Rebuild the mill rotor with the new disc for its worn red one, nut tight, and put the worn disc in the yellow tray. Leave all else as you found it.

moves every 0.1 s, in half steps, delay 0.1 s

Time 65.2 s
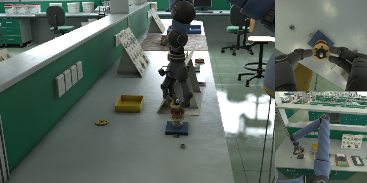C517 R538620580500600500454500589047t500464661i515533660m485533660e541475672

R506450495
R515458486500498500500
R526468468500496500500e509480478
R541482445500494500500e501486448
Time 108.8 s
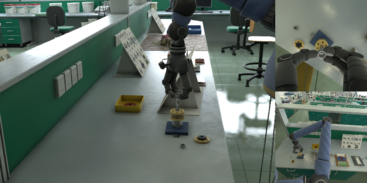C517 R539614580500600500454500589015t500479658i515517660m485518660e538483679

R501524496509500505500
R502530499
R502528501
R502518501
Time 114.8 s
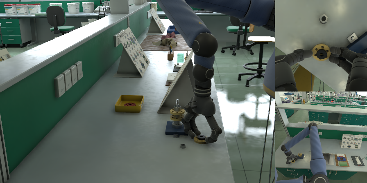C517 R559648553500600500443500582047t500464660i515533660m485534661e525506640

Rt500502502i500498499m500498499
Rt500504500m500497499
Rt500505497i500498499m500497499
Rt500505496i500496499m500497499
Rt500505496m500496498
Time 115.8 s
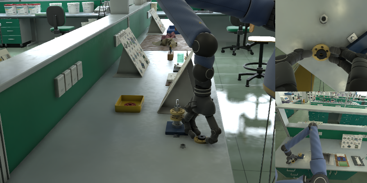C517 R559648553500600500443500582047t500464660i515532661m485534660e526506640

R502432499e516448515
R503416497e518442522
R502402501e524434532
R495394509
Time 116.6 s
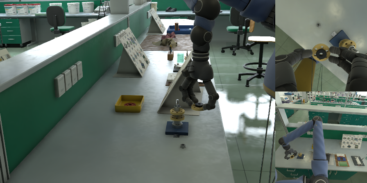C517 R555614559499600500445500583047t500464660i515532661m485533660e535482656

R437488577502510499500
R442496575502510501500
R459508553502508501500
R476518531502508501500
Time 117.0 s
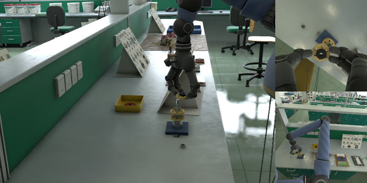C517 R542610576500600500451500587047t500464660i515532661m485533660e538481676

R490514512
hold
hold
hold
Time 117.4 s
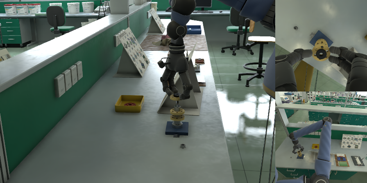C517 R538613580500600500454500589047t500464660i515532661m485533660e538483680

hold
hold
hold
R502506501496498505500
R502514501494498507500
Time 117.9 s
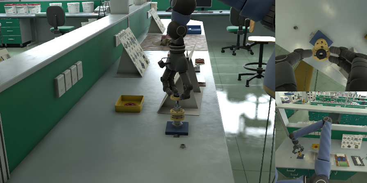C517 R538613580500600500454500589047t500464660i515532661m485533660e538483680

R502518501m500497500
R502518499
R503518497499500502500e494512498
R502518499e496510501
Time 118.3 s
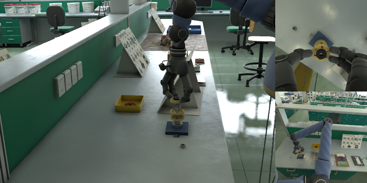C517 R538617581498600498453501588047t500464660i515532661m485533661e537486681

R502516499
R502512499
R502506499
hold
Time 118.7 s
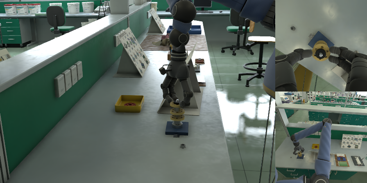C517 R538621581497600498453501588047t500464660i515532661m485533661e536488680

hold
hold
R502502501
R502504499t500504498i500497498m500498499
Rt500501500i500499500m500499500
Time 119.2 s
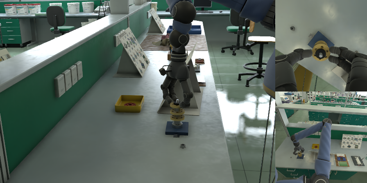C517 R538622581497600497453501588047t500463660i515532661m485533661e535488680

R502500499t500499501i500501500m500501501
Rt500498504i500503500m500502504
Rt500497505i500504500m500503505
Rm500503505
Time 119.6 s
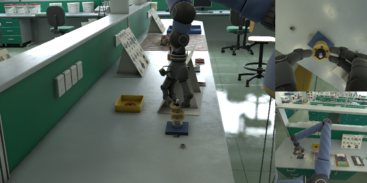C517 R538622581497600497453501588048t500462661i515533661m485534662e535489680

Rm500501501
hold
R502498499t500498500m500499499
Rt500500499
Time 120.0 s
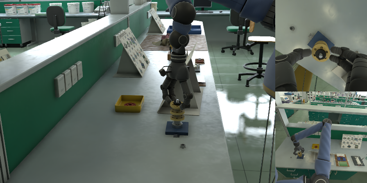C517 R538622581497600497453501588054t500460665i515536661m485537666e535489680

Rt500501497
Rt500502498
Rt500502498
R502494499t500502499
R502482499t500503499
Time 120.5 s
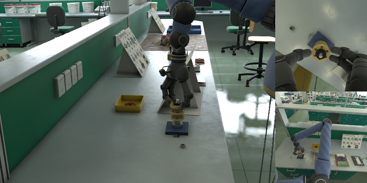C517 R538623581497600497453501588053t500460663i515536661m485536665e535489680

R502468499
R502460499t500500501i500503505
R504460495t500501499i500495499m500498495
R503460482t500511496i500487498m500490495
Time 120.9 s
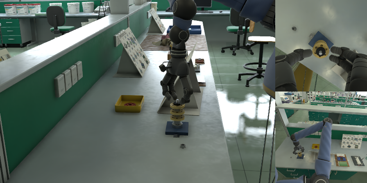C517 R538617581497600497453501588051t500463662i515536662m485536665e537486682

R504464466t500512496i500488497m500490496e505478475
R506478437502498499500m500490498e494484442
R505490414i500494499e485496416
R506498402501500498500t500504500i500499500m500498500e484504408
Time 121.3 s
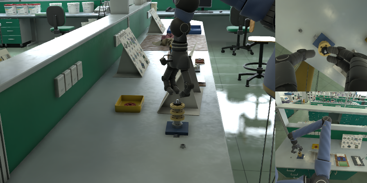C517 R539610574497600498453501588031t500473659i515526660m485527660e538481675

R506504402501500498500t500505499i500499499m500500499
R507518406501498498500t500502500i500498500m500497500
R507534412501498498500t500499500m500498500
R506556429t500500499i500496499m500497499
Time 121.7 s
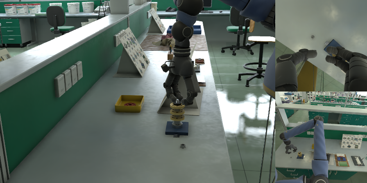C517 R539612553499600499452500588024t500477658i515524660m485524660e534482654

R505576447500500500500t500499500i500499500m500500501e480554436
R503584468t500502499i500499499m500499499e479560452
R501582482t500500501i500500501m500500501e480558469
R502568492i500501500
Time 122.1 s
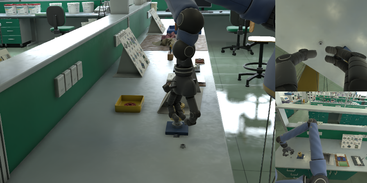C517 R540627541500600501452500588022t500477658i515521660m485522660e530493638

R502548499
R502522501
hold
R502498499
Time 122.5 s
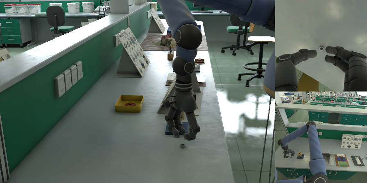C517 R540639540500600500452500588023t500477659i515522660m485522660e528500635

hold
hold
hold
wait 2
R502524499
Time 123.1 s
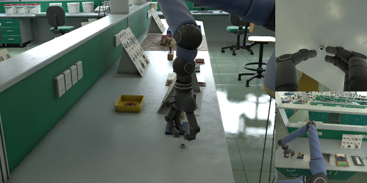C517 R540639540500600500452500588023t500477659i515522660m485522660e528500635

R502548499
R502550499501500498500
R502536501
R502518501
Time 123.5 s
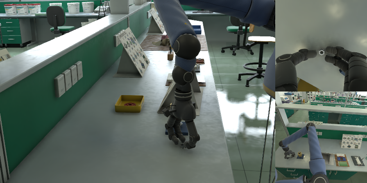C517 R540647540501600500452500588023t500477659i515522660m485522660e526506634

R502504499
hold
Rt500504500i500496501m500495500
Rt500505500
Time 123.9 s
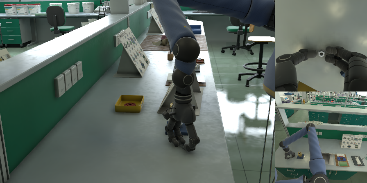C517 R540649540500600500452500588023t500477659i515522660m485522660e525508634

Ri500495500m500495500
Rt500504500i500495500m500495500
Rt500503500i500495500m500495500
Rt500503500i500495500m500495500
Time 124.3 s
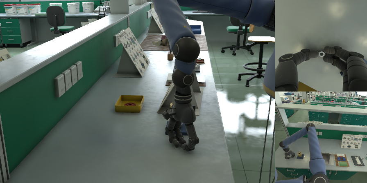C517 R540649540500600500452500588011t500482659i515516660m485516660e525508634

Rt500504500i500495500m500495500
Rt500499499i500499499m500499499
R502500499t500501498i500498498m500499498
Rm500499498
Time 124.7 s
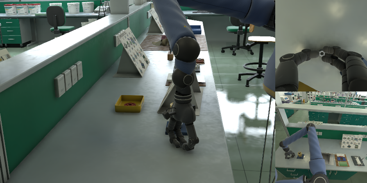C517 R540649540500600500452500588007t500483659i515514661m485513660e525508634

Rt500503499i500497499m500498499
hold
hold
R502478499
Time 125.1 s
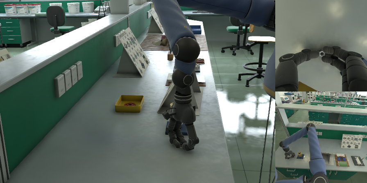C517 R540649540500600500452500588006t500484658i515513660m485512660e525508634

R502454499
R502430499e514452510
R502418499
R503404505502496501500
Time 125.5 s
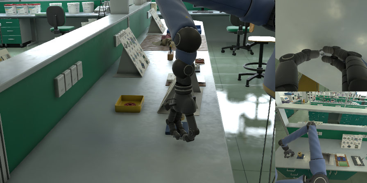C517 R540638540500600500452500588006t500484658i515513660m485512660e527502635

R502400513502492501500
R502402530500484500500
R501414546501476498500
R500436563502468499500e522448565
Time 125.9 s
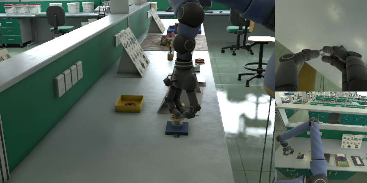C517 R540618545499600499444500583006t500484658i515513660m485512660e532488643

R499460566502466501500e520460566
R500478569500464500500e515476569
R500490571501464498500e512488570
R500496571502464499500
